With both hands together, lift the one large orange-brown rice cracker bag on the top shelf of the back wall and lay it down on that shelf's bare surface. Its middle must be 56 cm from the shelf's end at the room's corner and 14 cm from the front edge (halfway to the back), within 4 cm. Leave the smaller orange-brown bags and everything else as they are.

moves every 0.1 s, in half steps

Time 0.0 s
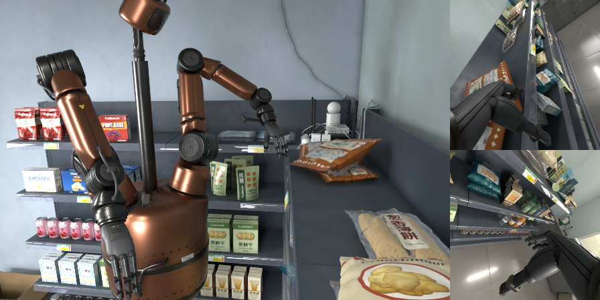C514 R447602400499600500545500411081t513490603i518589604m503590605r489590602e400498460 L540577551500600501455499589081t513510603i518411604m503411605r489410602e466495576

Rt500501500i500499500m500499500r500499500 Lt500499500i500501500m500501500r500501500
R503498504502498498500t500505501i500495501m500495500r500495500 L500496500500498500500t500497501i500502501r500503500
R509496509504496497500t500504501i500493501 L502492500500496502500t500491502i500505501m500503500
R518494516509492493500t500506501m500495500r500495500 L502488500500492502500t500499500i500501500
R527494524513488490500t500504501i500499500m500499500r500496500e540490521 L504486501501490504500t500501500
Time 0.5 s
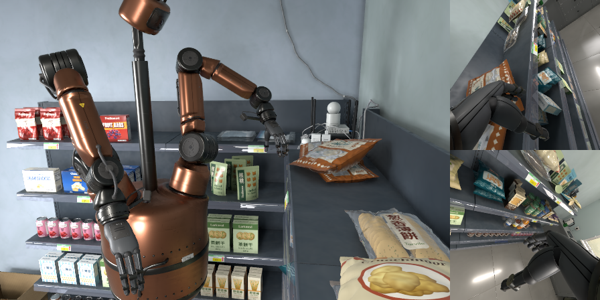C514 R450601403503600505549503413075t513495605i518582605m503584605r490584602e401498461 L541575551499600501451499587079t513505605i518415605m503413605r489413602e465495575

R535492527514484488500t500509501i500497500m500499500e562490532 L506486501501490504500i500498500
R544486536516482486500t500502500i500499500m500499500r500499500 L512482502499486504500
R552482547516480486500t500507501i500495501m500497500 L516476500499482506500
R556482554516480486500t500497499i500501500m500498500 L520470501501478508500
R556484554514478486500 L526468499501478508500
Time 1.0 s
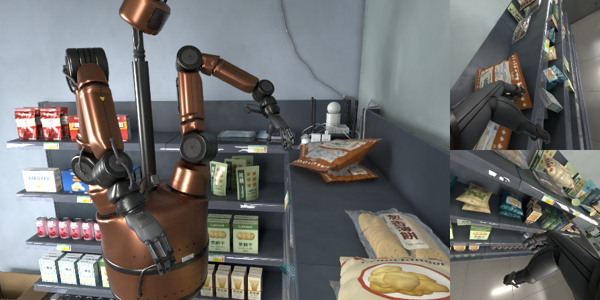C514 R463597415514597521564508423068t513500605i518579606m503582605r490582602e412496468 L545569551493600501438495578081t513508604i518413605m503413605r489413602e465493570

R558484552512478487500 L532470500501478506500
R560482554512478487500 L534472500501478506500
R559482556510478487500t500499500i500501500 L536474503501478508500
R559482556506476487500e500500498 L536476503501478508500
R560482554504476488500e501500496 L536476501501478506500
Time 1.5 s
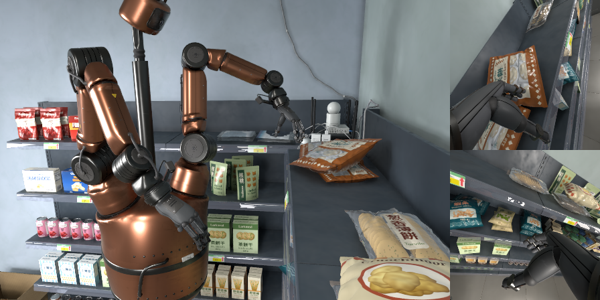C514 R479592430519593532580505440072t512497604i518582606m503582605r490582602e414495470 L554562552486599500424489564081t513508604i518413605m503413605r489413602e471490565

R558482554504478488500e504500501 L538476501501478506500
R557482556502478488500 L540480501501478508500
R559480556500480486500 L540480503501480508500
R559480556498480486500 L540480503501478506500
R557482556498480486500 L540482503501478506500
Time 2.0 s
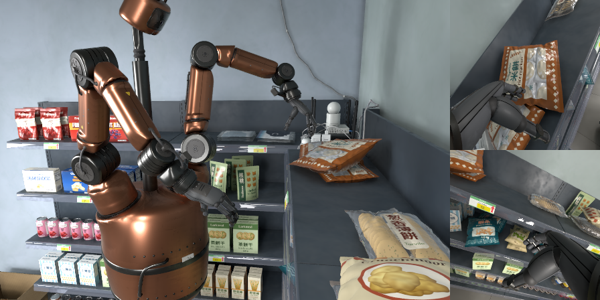C514 R495587445523590536590495456072t512497604i518582606m503582605r490582602e416496470 L565557552479598497413483547081t513508604i518413605m503413605r489413602e480489560

R557482556496480485500 L540484501501478506500
R557482556494480485500 L540484501501478508500
R559482556492482485500 L540484501501478508500
R559482556490482483500 L542486501501478506500
R558482554490484483500 L542488501503480506500
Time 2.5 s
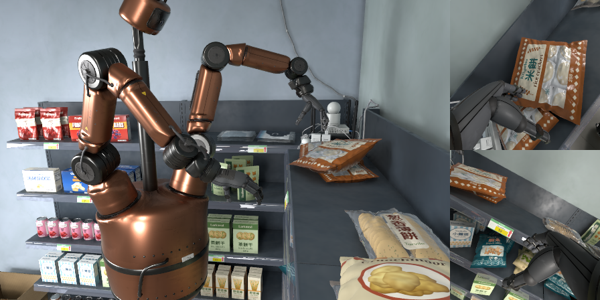C514 R511583460530589534594479474072t512497604i518582606m503582605r490582602e421497472 L576553552473596493407476528081t513508604i518413605m503413605r489413602e490490557

R558482554488484480500e532504516 L542488501501478508500
R560482554489486478500e536506521 L542488501501478508500
R560484554487486478500e539508523 L542490503501478506500
R560484554487486476500e541510525 L542492503501478506500
R560484554487488474500 L542494501501478506500
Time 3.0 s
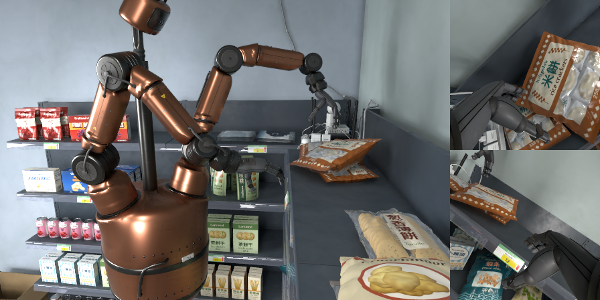C514 R528578475543585529590458490072t512497604i518582606m503582605r490582602e431498477 L587550553469594488405469509081t513508604i518413605m503413605r489413602e502493555

R560486552485490474500 L542496501501478506500
R562486550485490472500 L538498501501480508500
R562488550486490470500 L536500501501480508500
R560488548486492468500 L534502500501480506500
R559490544488492466500e552530533 L528502502501480506500
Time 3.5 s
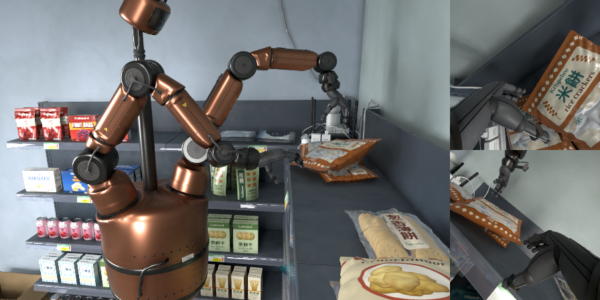C514 R546574488563574523575434504072t512497604i518582606m503582605r490582602e443504485 L597550553465592482408463490081t513508604i518413605m503413605r489413602e514498553

R555492539488492464500 L522504503501482506500
R544494532488494466500 L518506502501486504500
R535496525492496471500 L512506500502490502500
R524496517495498477500 L508504499502492502500
R513498510496498485500 L506502501500494502500
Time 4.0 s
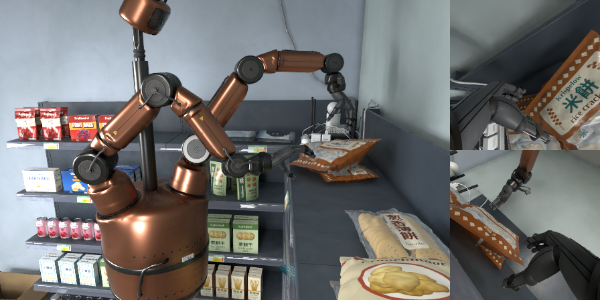C514 R556573495579557521556418513072t512497604i518582606m503582605r490582602e455512490 L601551554464591479411460479081t513508604i518413605m503413605r489413602e519501552

R505500505
R502500500500500498500
hold
hold
hold
R506504503 L494504497
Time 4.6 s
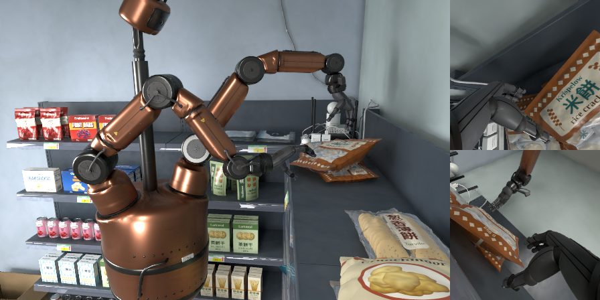C514 R557573495580556521554417514072t512497604i518582606m503582605r490582602e456513490 L602552554464591479411459479081t513508604i518413605m503413605r489413602e520502552

R515508506 L491512495
R531510512 L487528492
R544510516 L485542490
R552510517 L485548492
R554504517e528534518 L485548494
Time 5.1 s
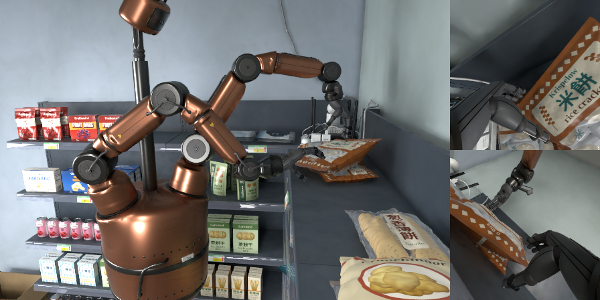C514 R566575498580556521554417514072t512497604i518582606m503582605r490582602e461519492 L598560552464591479411459479081t513508604i518413605m503413605r489413602e517500552

R549502514500502498500 L484542496
R541500511 L482534498
R533498508 L482526498
R524498505 L484520496500502500500
R516500504 L490512497
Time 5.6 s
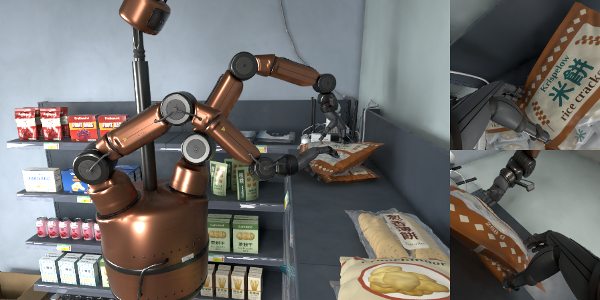C514 R577576501581556520554417513072t512497604i518582606m503582605r490582602e466527494 L594569551464591479411460480081t513508604i518413605m503413605r489413602e514498553

R510498503t500505500i500496500m500495500r500495500 L494506499t500494500i500504500m500505500r500505500
R508498503 L496502501
R506498501t500505500i500496500m500495500r500495500 Lt500495500i500505500m500505500r500505500
R506498501t500505500i500496500m500495500r500495500 L498500500t500495500i500505500m500505500r500505500
R506498501t500505500i500496500m500495500r500495500 Lt500494500i500506500m500505500r500505500
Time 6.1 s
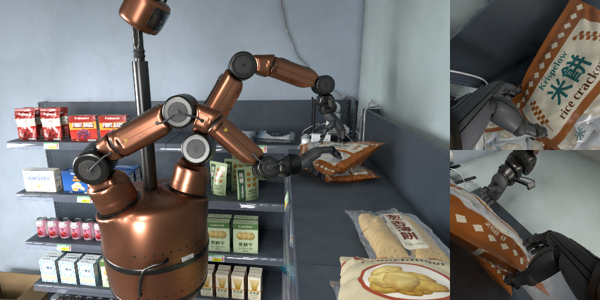C514 R579575502581556520554417513061t513502604i518577606m503576605r490576602e467528495 L593570551463591479411459480069t513501604i518419605m503420605r490419602e514498553

R506498503t500505500i500496500m500495500r500495500 Lt500494500i500506500m500505500r500505500
R506496503t500505500i500496500m500495500r500495500 Lt500494500i500506500m500505500r500505500
R506496503t500505500i500496500m500495500r500495500 Lt500494500i500506500m500505500r500505500
R506498501t500505500i500495500m500495500r500495500 Lt500495500i500506500m500505500r500505500
R504500501t500505500m500495500r500495500 Lt500495500i500506500m500505500r500505500
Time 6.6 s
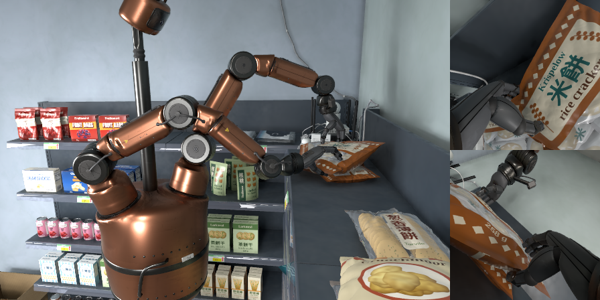C514 R581575502581556520554417514051t512507604i518572605m504569605r490568602e468529495 L593570551463591479411459480052t513492604i517427605m504427605r490427602e514498553

Rt500505500i500495500m500495500r500495500 Lt500496500i500506500m500505500r500505500
Rt501505500i500495500m500495500r500495500 Lt500496500i500506500m500505500r500505500
Rt501500500i500495500m500495500r500495500 Lt500496500i500505500m500505500r500505500
Ri500495500m500494500r500495500 Lt500496500i500505500m500505500r500505500
Ri500495500m500494500r500495500 Lt500496500i500505500m500505500r500505500
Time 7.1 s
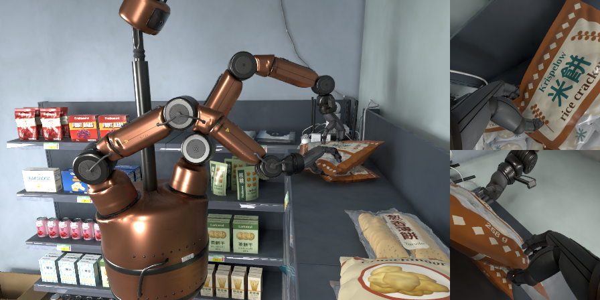C514 R581575502581555520554417513045t513507604i517567606m504562606r490560602e468529495 L593570551463591479411459480041t513488604i517434605m504435605r490435602e514498553

Ri500495500m500494500r500495500 Lt500496500i500505500m500505500r500505500
Ri500494500m500494500r500495500 Lt500496500i500505500m500505500r500505500
Rm500494499r500495500 Lt500495500i500505500m500505500r500505500
Ri500494499m500493499r500495500 Lt500501500i500505500m500505500r500505500
Ri500493499m500493499r500495500 Lt500501500i500505500m500505500r500505500
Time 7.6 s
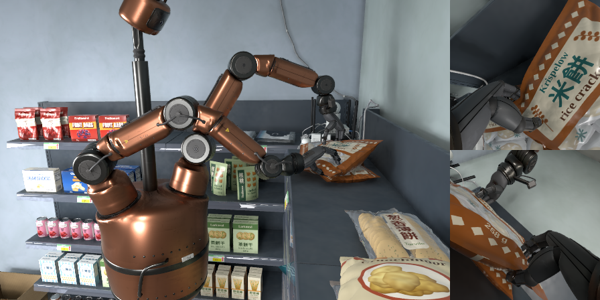C514 R581575502581555520554417513040t513506604i517561606m504555606r490553602e468529495 L593570550463591479411459480033t512487605i517440605m504441606r490442602e514498553

Rr500495500 Li500505500m500506500r500505500
Rm500494499r500495500 Li500506500m500506500r500505500
Ri500496500m500494499r500495500 Li500506500m500506500r500506500
Ri500496500m500494499r500494500 Li500506500m500506500r500506500
Ri500495500m500494500r500494500 Li500507499m500506499r500506500
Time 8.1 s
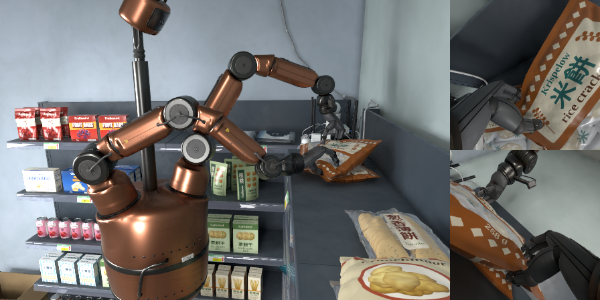C514 R581575502581555520554417513034t513506604i517556605m503549606r490546603e468529495 L593570551463591479411459480030t512490605i517446606m504449606r490449603e514498553

Ri500495500m500494500r500494499 Li500507499m500507499r500506500
Ri500494500m500494499r500494499 Li500507499m500507499r500506499
Ri500494500m500493499 Lr500506499
Ri500493499m500493499 Li500505500m500506500r500506499
Ri500492499 Li500505500m500506500r500505500
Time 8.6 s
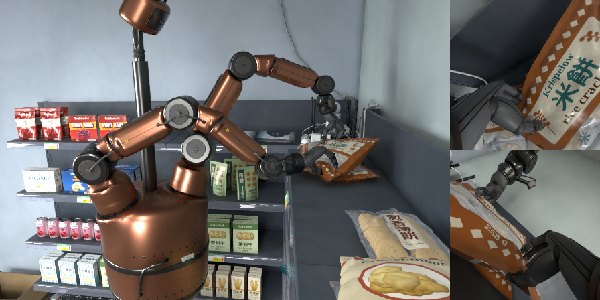C514 R581575502581555520554417513029t513505604i517550606m503543607r489539602e468529495 L593570550463591479411459480024t512491605i517453606m503456606r489457602e514498553

Ri500493499 Li500506499m500506499r500505500
Ri500493499 Li500507499
Ri500493499
Ri500493498 Li500504499
Ri500493498 Lt501487499i500501499m500502499
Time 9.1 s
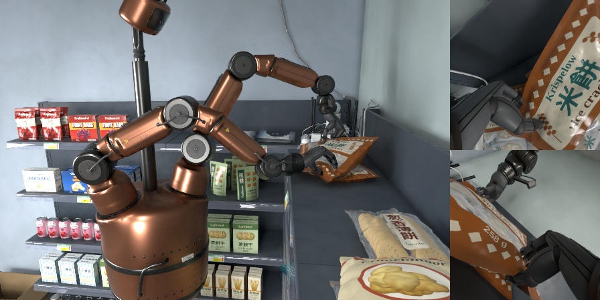C514 R581575502581555520554417513025t513505604i517544606m503540606r489538602e468529495 L593570551463591479411459480017t512490605i518459605m503461606r489462602e514498553

R500496502t500515500m501496498 L500496500t501480497i499505498m501504498
R500488502500502502500t501521498i499492497m501495497 L500490500t502475495i499509496m501505497
R500476500t501526496i499488495m501493496 L498478498502502500500t502478495i499509496m501505497
R499458496500504500500t501523496i499487495 L499464496502504500500m500504498
R497444492 L500450488t502481495
